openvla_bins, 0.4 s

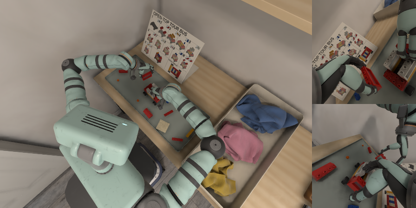R 7 -40 875, 4 39 92, -68 -67 31, 71, tips 13 -3 104, 20 80 105, 5 81 105. L -58 -181 897, 5 38 92, -87 48 -15, 59, tips 13 -4 105, 20 -75 105, 6 -75 105. Base. Camera 897, -4 -39 -92

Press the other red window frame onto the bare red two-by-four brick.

128 128 128 128 128 128 222 128 128 128 128 128 128 128 127 128 130 153 120 127 113 93 138 128 128 128 128 128 128 128 128 128 128 128 128
